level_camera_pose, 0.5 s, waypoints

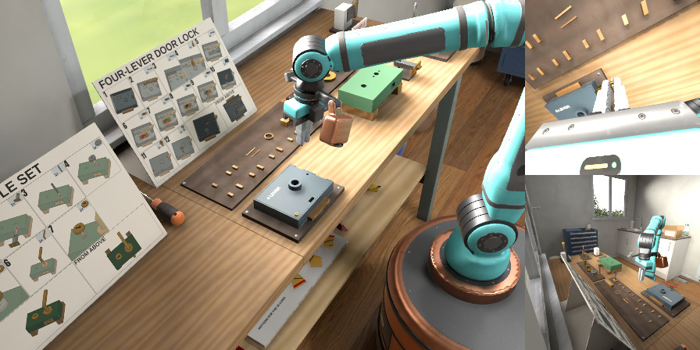R 61 797 1058, -8 100 1, 76 6 65, 8. Camera 1737, -3 65 76, 100 5 0
R515699514492600501576506565008

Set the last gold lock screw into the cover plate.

R516702493500600500516500599000
